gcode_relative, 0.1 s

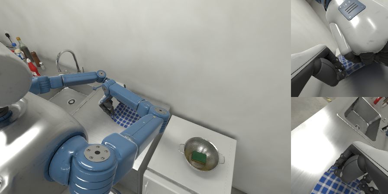R 601 135 122, 0 -41 -91, 0 91 -41, 0, tips 22 47 175, 34 66 177, 11 67 177, -14 61 79, -31 60 72. L 747 114 131, -1 -44 -90, -1 90 -44, 0, tips 25 -47 175, 34 -65 176, 4 -63 175, -14 -61 80, -31 -60 72. Camera -10 -437 1149, 63 29 -72, 45 -89 3

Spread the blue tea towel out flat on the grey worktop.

T1 G91 G1 X-0.2 Y6.5 Z-5.4
T2 G91 G1 X0.5 Y6.9 Z-5.7
